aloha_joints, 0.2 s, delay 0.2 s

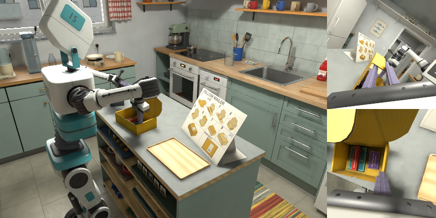R joints 110 40 -117 121 -89 55 71, 404 -91 89, 13 25 -96, 15 -96 -23, 0. L joints 75 68 -96 99 6 53 -70, 462 130 229, 13 -99 0, -72 -9 69, 29. Torso joints 396. Base. Camera -203 -1300 808, 49 76 -43, 84 -54 0
[1.314, 1.188, -1.672, 1.723, 0.109, 0.918, -1.219, 0.22, 1.912, 0.693, -2.040, 2.113, -1.545, 0.959, 1.242, 0.00, 0.396, 0.000, 0.000, 0.000]

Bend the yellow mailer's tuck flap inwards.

[1.424, 1.188, -1.748, 1.722, 0.132, 0.921, -0.717, 0.29, 1.902, 0.687, -2.048, 2.109, -1.557, 0.954, 1.246, 0.00, 0.396, 0.000, 0.000, 0.000]
